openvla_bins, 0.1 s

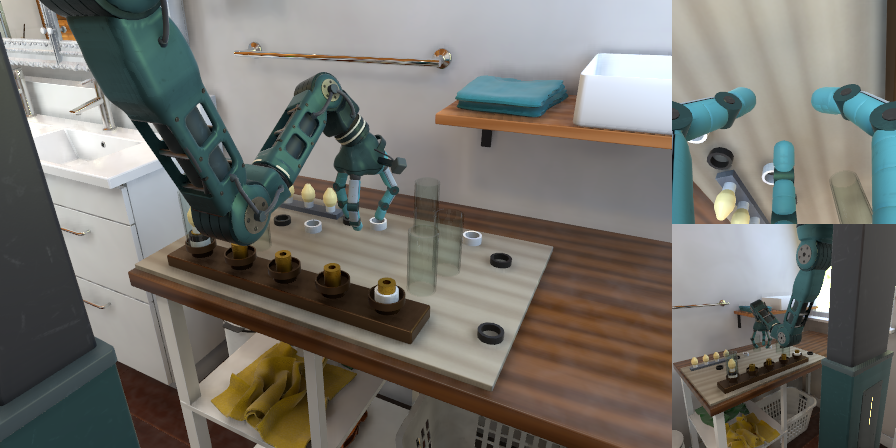R 49 -16 981, 4 90 43, -97 14 -19, 50, tips 0 -33 152, 28 16 152, -29 17 152. Base. Camera 528, -4 -90 -44

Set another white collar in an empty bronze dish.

129 125 145 128 119 123 85 128 128 128 128 128 128 128 128 128 128 128 128
